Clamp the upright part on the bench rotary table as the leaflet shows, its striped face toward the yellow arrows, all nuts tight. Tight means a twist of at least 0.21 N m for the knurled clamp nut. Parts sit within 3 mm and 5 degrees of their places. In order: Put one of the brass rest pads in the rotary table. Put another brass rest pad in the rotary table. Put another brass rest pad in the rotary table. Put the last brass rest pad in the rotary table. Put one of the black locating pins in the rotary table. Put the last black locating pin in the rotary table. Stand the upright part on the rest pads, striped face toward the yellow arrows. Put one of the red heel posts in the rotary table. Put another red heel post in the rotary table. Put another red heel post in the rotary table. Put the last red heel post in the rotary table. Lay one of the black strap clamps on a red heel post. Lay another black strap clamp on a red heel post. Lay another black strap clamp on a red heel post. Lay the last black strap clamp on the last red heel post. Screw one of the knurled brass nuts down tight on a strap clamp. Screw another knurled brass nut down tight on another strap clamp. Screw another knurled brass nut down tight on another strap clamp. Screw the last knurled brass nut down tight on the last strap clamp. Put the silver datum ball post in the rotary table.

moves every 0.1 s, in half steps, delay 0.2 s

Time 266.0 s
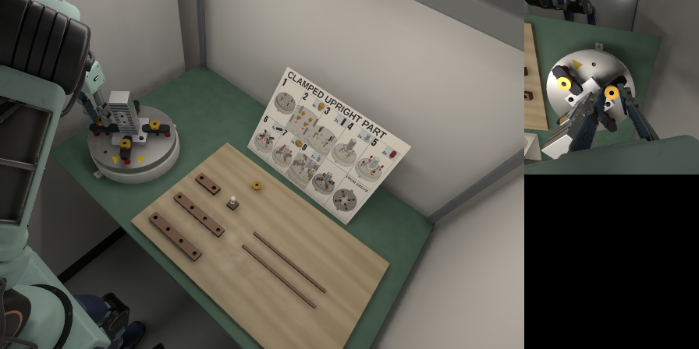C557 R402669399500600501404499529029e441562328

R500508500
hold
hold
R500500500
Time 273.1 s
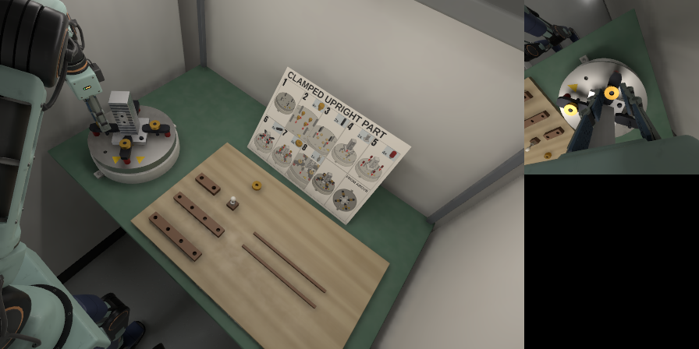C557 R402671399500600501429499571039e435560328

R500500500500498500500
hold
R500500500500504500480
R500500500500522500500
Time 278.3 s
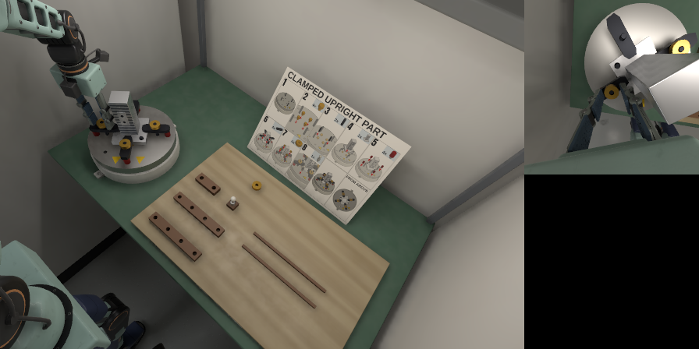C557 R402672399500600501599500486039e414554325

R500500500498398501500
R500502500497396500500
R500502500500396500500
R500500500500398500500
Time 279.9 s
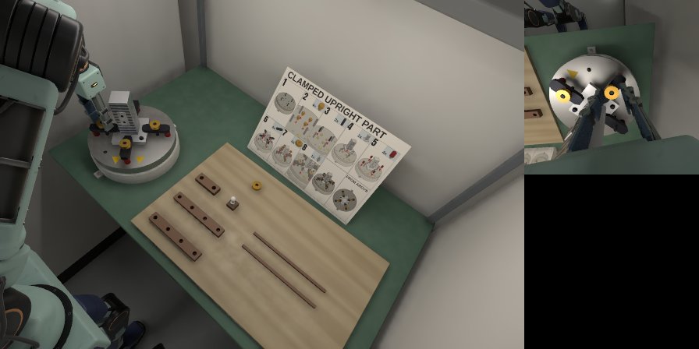C557 R402672399500600501413499550039e438562329

R499500498500524500500
R499500498500546500500
R500500500500572500500
R500500500500594500500
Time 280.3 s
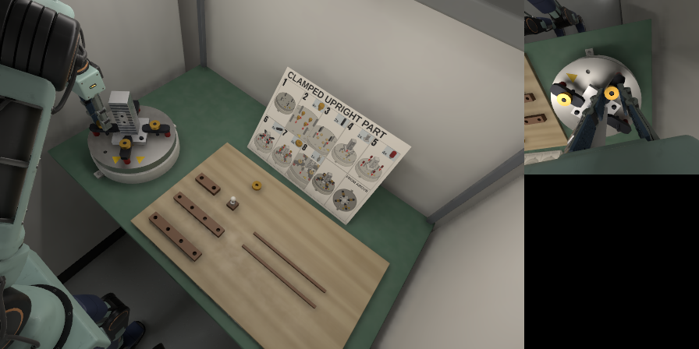C557 R402672399500600502420499561029e438562329

R500500500500604500500
R500500500500602500500
R502500499500602500500
R502500499500604500500
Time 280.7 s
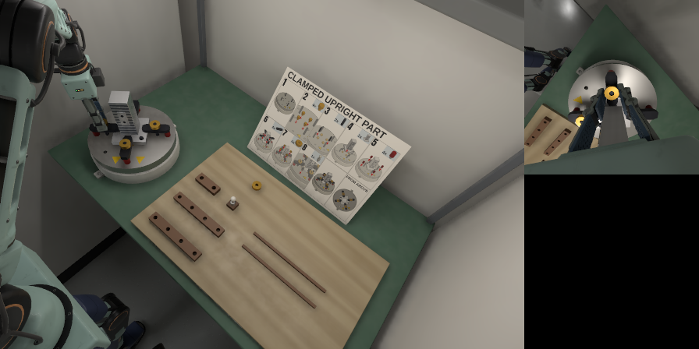C557 R402672399500600501478499598028e432559328

R502500499500604500500
R500500497500606500500
R500500497500604500500
R500500497500602500500
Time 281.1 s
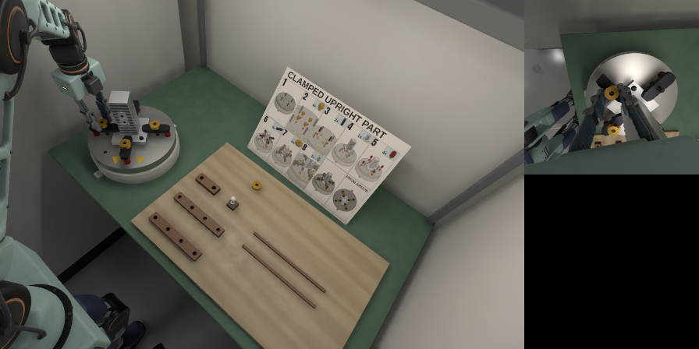C557 R402672399500600501555499584028e425556327

R500500497500602500500
R500500497500602500500
R500500497499604498500
R499500498499604498500
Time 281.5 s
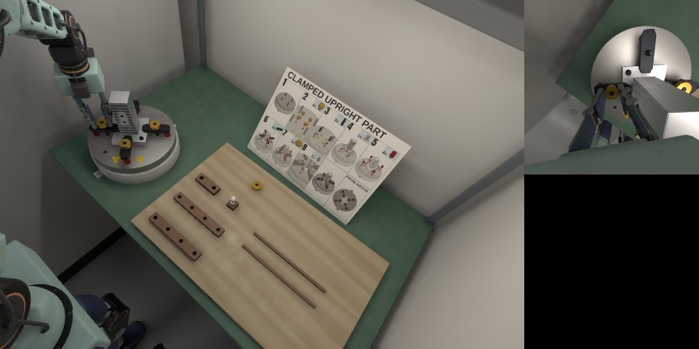C557 R402672399500600502598500520028e419555326

R499500498500604500500
R499500498500604500500
R499500498500604500500
R499500498500602500500
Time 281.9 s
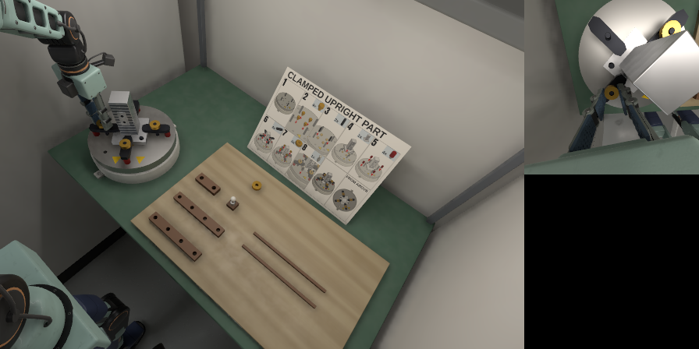C557 R402672399500600501582501443028e412554325

R499500498500604500500
R499500498500602500500
R499500498500604500500
R499500498500604500500
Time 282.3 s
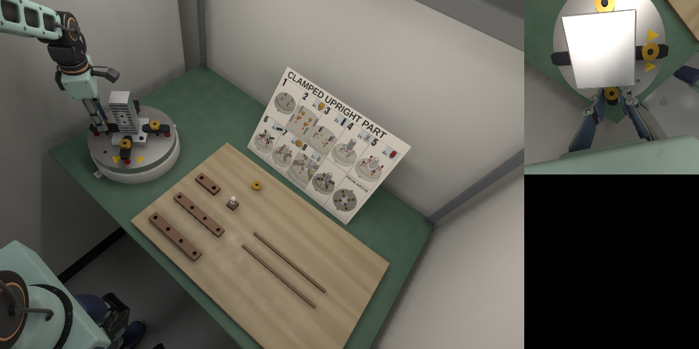C557 R402672399500600501518501402028e405554325

R497500500500604500500
R497500500500604500500
R497500500500604500500
R497500500500596500500
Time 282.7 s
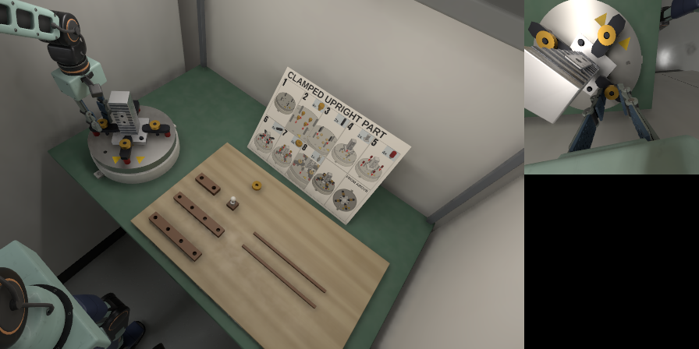C557 R402672399500600501443501418028e399555324

R497498500500560500500
hold
hold
hold
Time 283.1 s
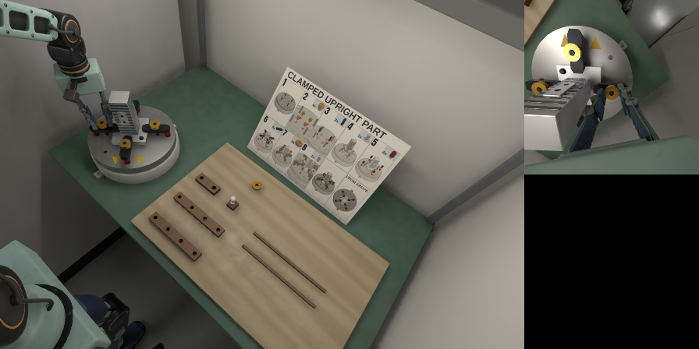C557 R402672399500600501408500462028e393557324

R497498500500476500510
R497498500500450500500
R498500501500422500500
R503500500500402500500
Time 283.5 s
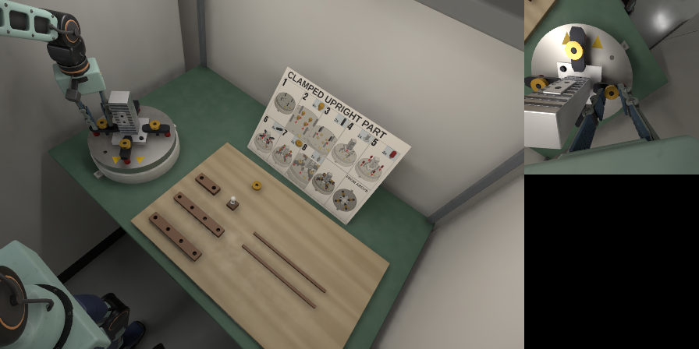C557 R402672399500600501413500452033e393557324

R503500500500396500500
R500500500500392500500
R500500500500394500500
R500500500500396500500
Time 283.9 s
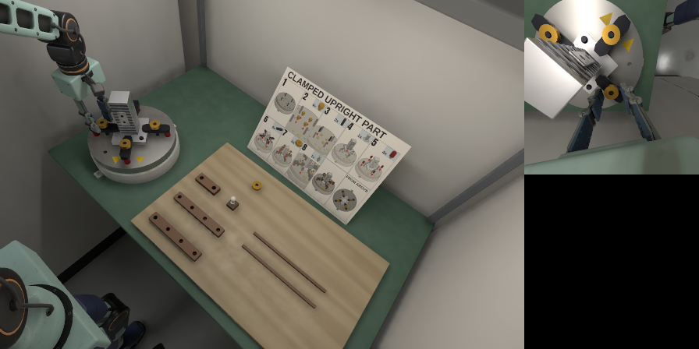C557 R402672399500600501468501405039e399555324

R502500499500394500500
R500500500500392500500
R500500500500394500500
R500500500500394500500
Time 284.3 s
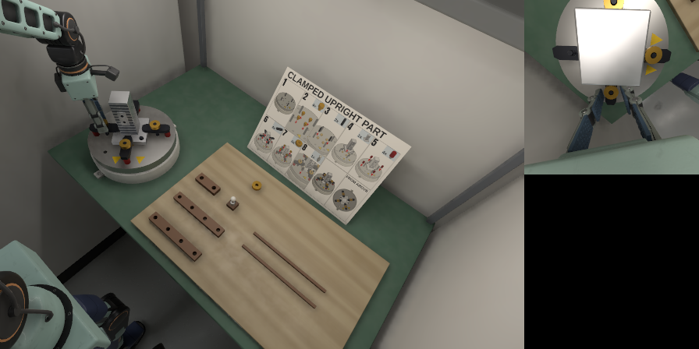C557 R402672399500600501547501412039e406554325

R500500500498394501500
R500500500498394501500
R501500502500392500500
R500500500500392500500
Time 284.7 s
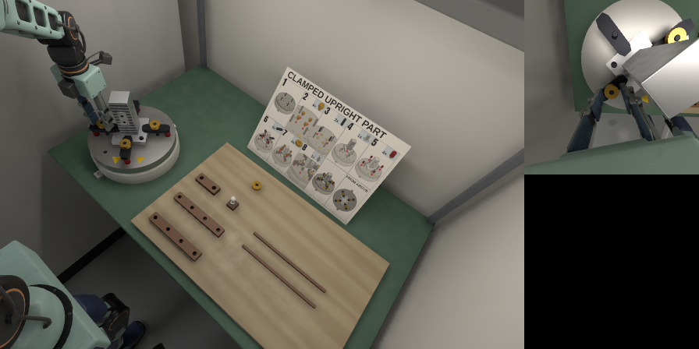C557 R402672399500600501596500473039e413554326

R500500500500394500500
R500500500500394500500
R502502499500392500500
R502502499500396500500
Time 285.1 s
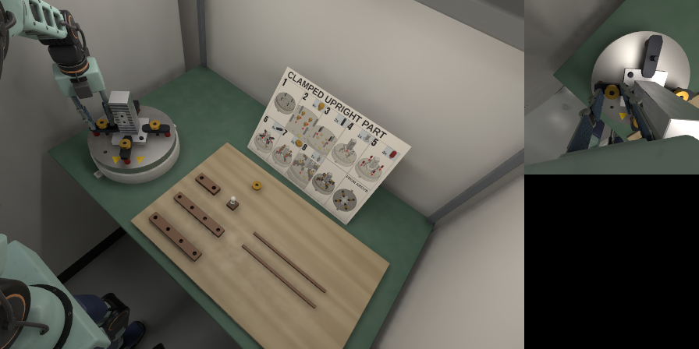C557 R402672399500600501586499552039e420555326

R500500500500394500500
R500500500500392500500
R500500500499392498500
R500500500499394498500
